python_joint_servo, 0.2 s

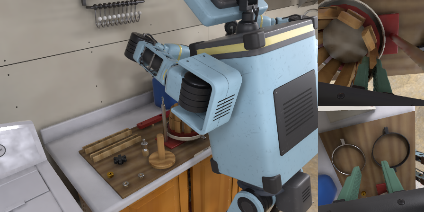R joints 131 72 -112 113 -80 91 -52, 397 -386 259, -1 1 -100, -100 -2 1, 38. L joints 118 -1 -112 102 -79 65 80, 339 -69 150, 0 -1 -100, -31 -95 1, 10. Torso joints 495. Base. Camera -461 747 679, 73 -54 -42, -62 -78 -8
right.servo_j([2.290, 1.255, -1.954, 1.970, -1.391, 1.596, -0.900])
right.gripper.move(0.038)
left.servo_j([2.064, -0.021, -1.954, 1.780, -1.377, 1.131, 1.393])
left.gripper.move(0.010)
torso.move(0.495)
base.move(0.000, 0.000, 0.000)

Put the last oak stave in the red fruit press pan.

left.servo_j([2.054, -0.025, -1.964, 1.777, -1.388, 1.123, 1.396])
left.gripper.move(0.000)
